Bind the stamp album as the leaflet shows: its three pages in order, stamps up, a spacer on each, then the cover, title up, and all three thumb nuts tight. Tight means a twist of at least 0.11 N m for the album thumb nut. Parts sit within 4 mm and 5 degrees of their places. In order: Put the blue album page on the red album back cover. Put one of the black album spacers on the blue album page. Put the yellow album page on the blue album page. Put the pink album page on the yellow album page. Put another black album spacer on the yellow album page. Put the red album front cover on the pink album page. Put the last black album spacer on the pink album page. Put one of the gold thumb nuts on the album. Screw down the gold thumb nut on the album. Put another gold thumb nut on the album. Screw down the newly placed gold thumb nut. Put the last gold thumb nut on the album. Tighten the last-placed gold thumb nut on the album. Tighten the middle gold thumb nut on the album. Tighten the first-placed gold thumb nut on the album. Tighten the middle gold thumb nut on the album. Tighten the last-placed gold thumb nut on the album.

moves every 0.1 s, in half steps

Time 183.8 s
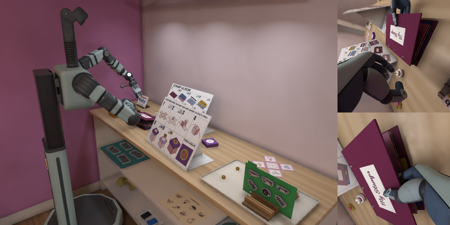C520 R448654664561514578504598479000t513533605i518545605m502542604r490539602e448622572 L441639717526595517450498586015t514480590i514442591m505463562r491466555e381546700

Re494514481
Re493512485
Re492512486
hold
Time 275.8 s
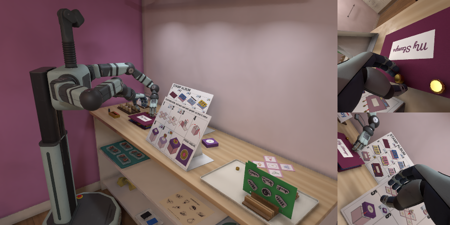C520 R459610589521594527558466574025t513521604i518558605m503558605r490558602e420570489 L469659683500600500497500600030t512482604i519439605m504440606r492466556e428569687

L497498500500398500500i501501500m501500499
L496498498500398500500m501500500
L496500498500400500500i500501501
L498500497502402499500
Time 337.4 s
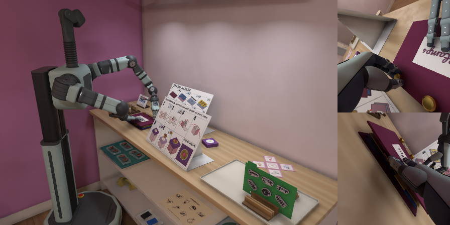C520 R434669651513598515564480574041t558574573i529623578m504632582r480625578e435603559 L474658668499600500481500598010t511470606i518448606m504447606r492466556e434558677

L502498499500606500500
L502498496500604500500
L502498499502598499500e492602516
L501496502500594497500e494574499
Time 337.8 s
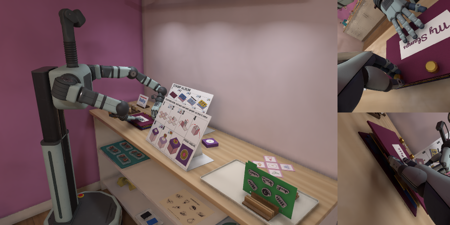C520 R434669651513598515564480574041t558574573i529623578m505632582r480625578e435603559 L475659668500600501551499586010t511470606i518448606m504447606r492466556e434578681

L500496500500592500500
L499496498498586501500
L500496497500576500500
L498496497500554500500
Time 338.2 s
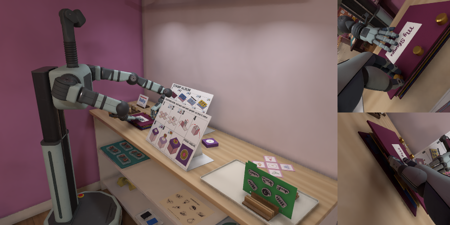C520 R434669651513598515564480574041t558574573i529623578m505632582r480625578e435603559 L475658668499600500590500543010t512470606i518448606m503447606r492466556e435587674

L498496497500526500500
hold
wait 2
Lt498496498i499504499m501505498
Lt499499500i500501500m500502500
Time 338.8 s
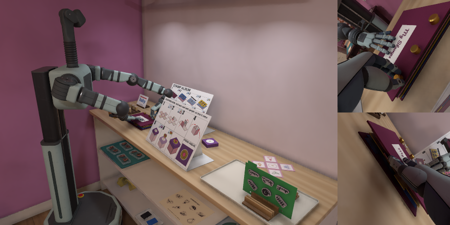C520 R434669651513598515564480574041t558574573i529623578m505632582r480625578e435603559 L475658668499600500593501538011t512470605i518448606m504447606r492466556e435588672

L496496498t499500500i500499500m500499500
Rt499500500 L496496498502496499500t500499500
L494496499502474499500t500500499i500499500m500499500
L494498499500450500500i500499500m500499500
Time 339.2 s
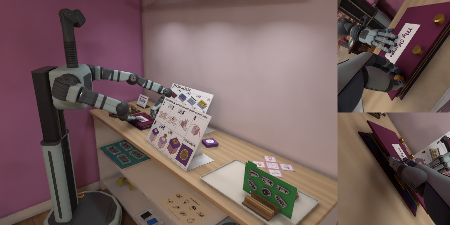C520 R434669651513598515564480574042t558573573i529623578m505632582r480625578e435603559 L475658668500600501587500549014t512472606i519446606m503445607r492466556e435587674

L494498499500428500500t499502500i499497500m500497500
Rt499501500 L496498498500416500500t500508499i500495499m500494499
L496498495500410500500t500510499i501493499m501492499
L495500494500410500500t501508499
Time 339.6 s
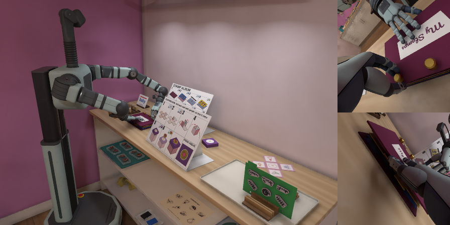C520 R434669651513598515565480574042t558573573i529623578m505632582r480625578e435603559 L475658668499600501543500590027t512479605i519441606m504438606r492466556e434579681

L495498494497406500500i501498500m502498500
L499498498499400498500t501501500m501501499e500408487
L500498500500400497500m501503499
L496500498502402499500
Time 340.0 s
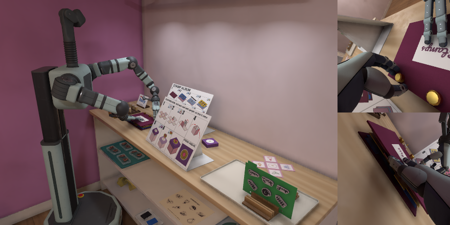C520 R434669651513598515564480574042t558573573i529623578m505632582r480625578e435603559 L475658667500600500474500597030t513482605i519440606m505439605r492466556e434560678

L496500498500406500500m500502500
L498500497500414500500
L499500496500424500500
L498498497502436499500
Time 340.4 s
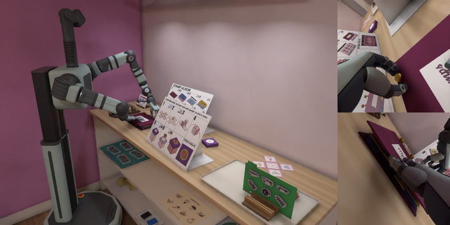C520 R434669651513598515564480574041t558574573i529623578m505632582r480625578e435603559 L474658667499600500423499564029t513482605i519440606m505440605r492466556e432549675

L499498498502460499500
Rt499501499
hold
L499500498500500500500
hold
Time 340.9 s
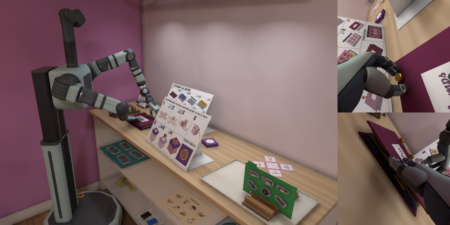C520 R434669651513598515564480574041t558574572i529623578m505632582r480625578e435603559 L474658667499600500416499554029t513482605i519440606m505440605r492466556e432547674

Rt499502500
L499498496
Rt499501500 L501498494
L501498494
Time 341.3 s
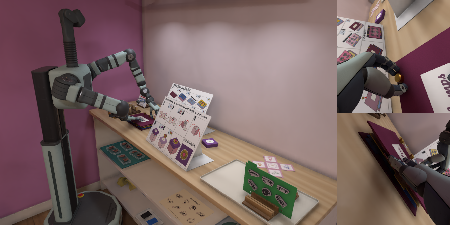C520 R434669651513598515564480574041t558574573i529623578m505632582r480625578e435603559 L474658667499600500416499554029t513482605i519440606m505440605r492466556e432547674

hold
hold
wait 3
L499498496
Rt499500500
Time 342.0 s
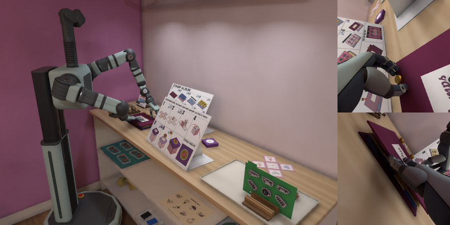C520 R434669651513598515564480574041t558574573i529623578m505632582r480625578e435603559 L475658666499600500416499554029t513482605i519440606m505440605r492466556e432547673

hold
hold
Lt501490500i499504500m498504501
Lt500491501
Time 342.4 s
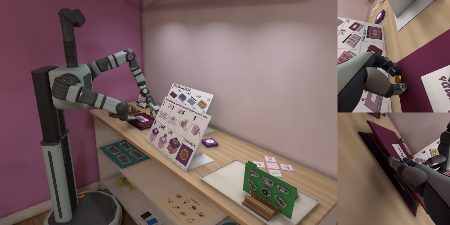C520 R434669651513598515564480574042t558573573i529623578m505632582r480625578e435603559 L475658666499600500416499554023t513477605i519442606m504442606r492466556e432547673

Lt500491500i499504500m499505500
Lt500490499i499504500m500506499
Rt499501500 Lt500486497i499504500m500506499
Rm500488511 Lt500485497i499505500
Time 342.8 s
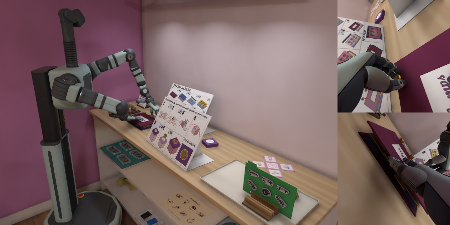C520 R434669651513598515564480574041t558574573i529623578m504632582r480625578e435603559 L474658666499600501416499554012t513472605i518446606m503447606r492466556e432547673

Lt500483495m500504500
Lt499483495i500505499m500506499
Rm501489512 Lt498483494i500506498
Lm500508497
Lt497483494m501509496
Li500505499
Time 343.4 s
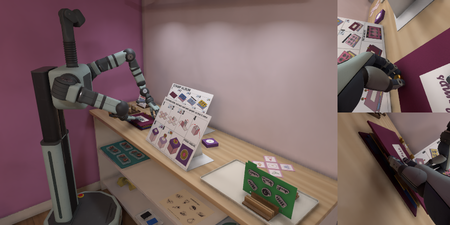C520 R434669651513598515564480574041t558574573i529623578m504632582r480625578e435603559 L474658666499600501416499554010t512471606i518449605m503448606r492466556e432547673

Rt500501499 L503500498499504498500
L502500499499524498500
Rm502489513 L502498499500546500500
L502498499500566500500
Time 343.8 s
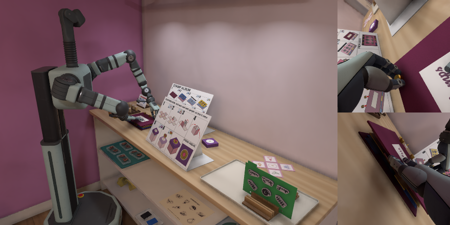C520 R434669651513598515565480574041t558574572i529623578m505632582r480625578e435603559 L474658666499600500430499571009t513471606i518449606m503449606r492466556e432549675

L502498499500580500500
L502498499499592498500
Rm501489512 L502498499499598498500
L500498497500602500500
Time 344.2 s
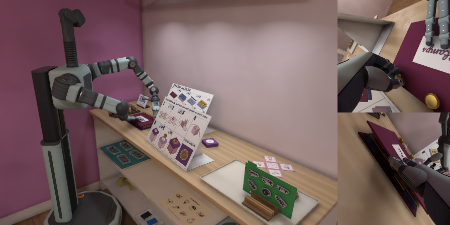C520 R434669651514598515565479574041t558574572i529623578m505632583r480625578e435603559 L475658667499600500488500599009t515471606i518449606m503450606r492466556e434560677

Rt499500500 L502498496500604500500
L500498497500602500500e494608522
Rm501489511 L501498502500598497500e493592510
L500496503500596497500
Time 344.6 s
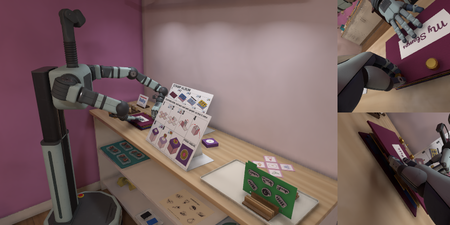C520 R434669651514598515565480573041t558573572i529623578m505632582r480625578e435604559 L475658667500600500557500582008t517469605i518446606m503450606r492466556e434579680

Rt499501500 L500496500500592500500t490496498
L499496498501582502500t488496497
L499496498500570500500t487496497m501506497
L497496500500544500500t490493496m501505498
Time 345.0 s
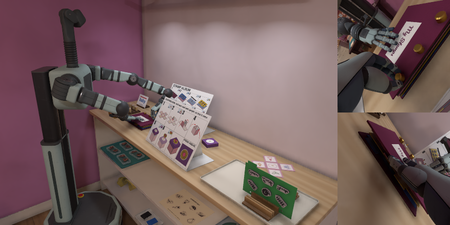C520 R434669651513598515565480574041t558574573i529623578m505632582r480625578e435604559 L476658667500600500591500540007t506469604i519447606m504452605r492466556e435588673

Lt496490496
Lt501489496m500502499
L497496502
hold
Lt503503502i499505498
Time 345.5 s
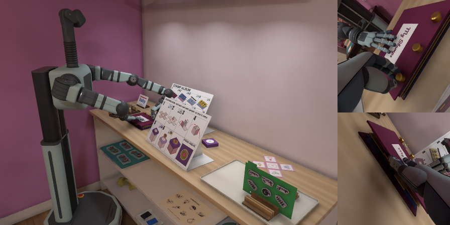C520 R434669651513598515565480574041t558574573i529623578m505632582r480625578e435604559 L476658667499600500593501538000t502462601i519447606m503452605r492466556e436588672

Lt501502501i500502499m500501499
Rm500489512 Lt500501500i500499500m500499500
hold
L494496502500498500500t500501500m500499500
L492498503500480500500t501502500i500499500m500499500
Ri500499501 L492498503502458499500t501504501i499498500m500498500
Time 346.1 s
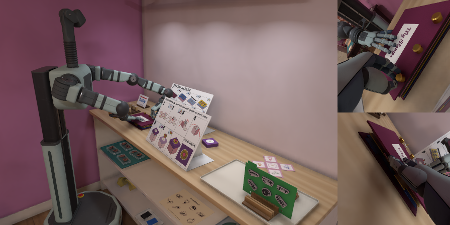C520 R434669651513598515565480574041t558574573i529623578m505632581r480625578e435604559 L476658667500600500591500542004t501464601i519445606m503449605r492466556e435587673

Rm500489513 L494498502502440499500t504511502i500495500m500494500
L493498500500430500500t508517503i501494499m501489499
L494500499500424500500t510518502i501496499m502490499
Ri501499501 L496500495500420500500t508510501i501499499m502496500
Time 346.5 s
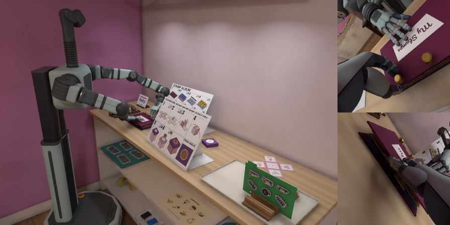C520 R434669651513598515565480574041t558574573i528623578m504632582r480625578e435604559 L475658668500600501561499579027t508480604i519440606m504440605r492466556e434581680

Rt499500500 L497500492498422501500t504502501
Ri501500500 L495498494497426500500
L498498497499434498500m500501500
Ri499500500m501489512 L499496498500444500500
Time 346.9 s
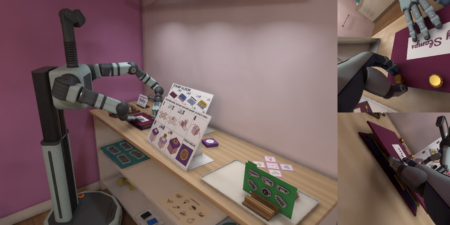C520 R434669651514598515565480574041t557574573i529623578m505632583r480625578e435603559 L475658667500600500512500599030t512482605i520440605m505439605r492466556e435568678

Rt499501500i499500500 L497498500500466500500
Rm501490511 L497498500500486500500
hold
hold
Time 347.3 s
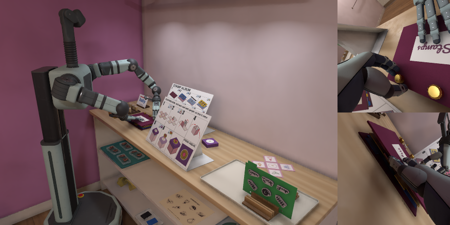C520 R434669651513598515565480574041t557574573i529623578m505632582r480625578e435604559 L475658667499600500496500600029t512482605i520440605m505440605r492466556e435564678

Lt501490500i499504500m498504501
Rt500501500
Rt501500500 L498500497t501490500i499504501m498504501
Rt500500499m501489511 Lt501490499i499504500m499505500
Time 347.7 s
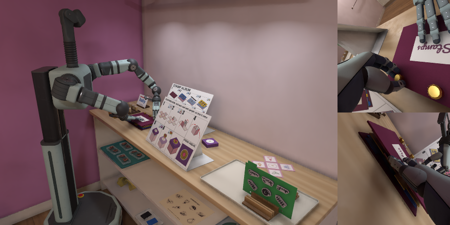C520 R434669651513598515565480574041t558574573i529623578m505632582r480625578e435604559 L475658667499600500496500600016t513473605i519444606m503444606r492466556e435564678

Rt498501499 Lt501488498i499504500m500506499
Rt499500500 Lt501485496i499505500m500506499
Ri500500501 Lt501483495
Rm501489512 Lt501483495i500504500m501506499
L498498494t501483495i500506499m501507498
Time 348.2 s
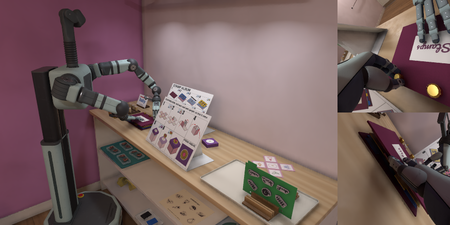C520 R434669651513598515565480574041t558573573i529623578m505632581r480625578e435604559 L475658668499600500496500600010t513470605i518446607m503448607r492466556e435564678

Lt500483495
Rt500501500
Lt499484495
L498498494499504498500
Rt500500499m501489513 L498498494499522498500
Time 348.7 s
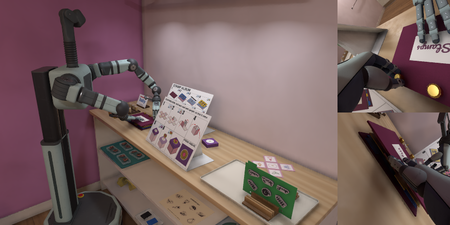C520 R434669651513598515565480574041t558574573i529623578m505632581r480625578e435604559 L475658668499600500497500600010t512470606i518447607m503448607r492466556e435564678

Ri501499501 L500498493500544500500
Rt499501499 L501498492500562500500
Rt499500500 L501498494500570500500
L500498497500576500500e490584510
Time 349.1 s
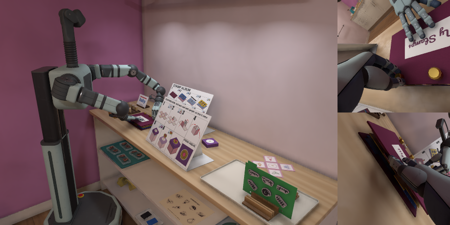C520 R434669651514598515565479573041t558574572i529622578m505631583r480625578e435603559 L475658667499600500536500593009t515470606i518447607m503450606r492466556e434577680

Ri499500500 L499496498502580499500
Rm502489511 L496496498500580500500
Rt499501500 L495496496500576500500t490498497
Rm501490510 L495496496500566500500t487502497m501502499
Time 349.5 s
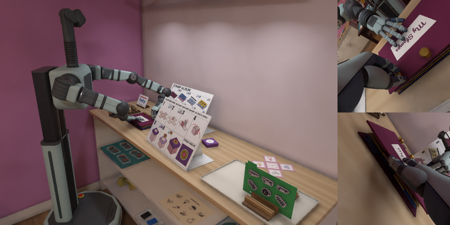C520 R434669651514598516565479573041t558573573i529623578m506632582r480625578e435603559 L476658667500600500580500561007t518468605i518444607m503451606r492466556e435586676

L493496498500556500500t487502497m501501499
Rm500490511 L496496501501534502500t492497496m500499500
Lt498491497
Rm500490511
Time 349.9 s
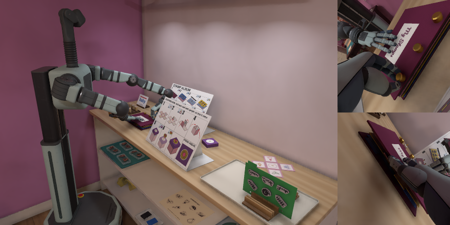C520 R434669651513598515565480574041t557574573i528623578m505632582r480625578e435603559 L476658666499600500593501538007t504468602i518446607m503451606r492466556e436589671

Ri501500500
Lt501497499i500505499
Rm500489512 Lt501500500i500502500
Lt500502500i499500500
L495498504t500502500i500500499m500499500
L492498503500496500500t501502500i500500499m500499500
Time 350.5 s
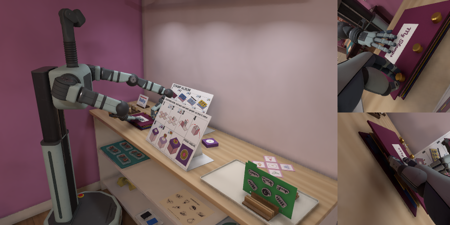C520 R434669651513598515565480574041t557574573i529623578m505632582r480625578e435603559 L476658667499600500592501538007t503467601i518444607m503450606r492466556e436589671

L492498503500476500500t501502500i500499500m500498500
L492498503502452499500t501504500i499497500m500497499
L494498502502432499500t504510501i500494499m500492499
Rm500489512 L496498501500422500500t508514502i501495499m501489499
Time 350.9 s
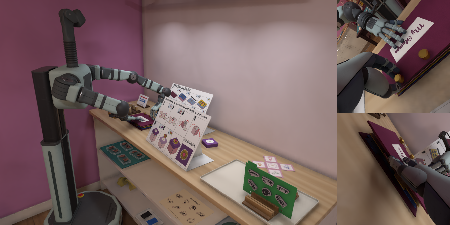C520 R434669651513598515564480574041t557574573i529623578m505632582r480625578e435603559 L475658667499600501572500569020t505475602i518441606m503444605r492466556e435585677

Rt500501500 L496498498499418498500t508512503i502497499m502492500
L496498495499418498500t505505502i502500500m502498501e502444513
L497498492497426500500t502500501i501501500
Rt498502499i500500501 L496498495500438500500t501498500m501502500
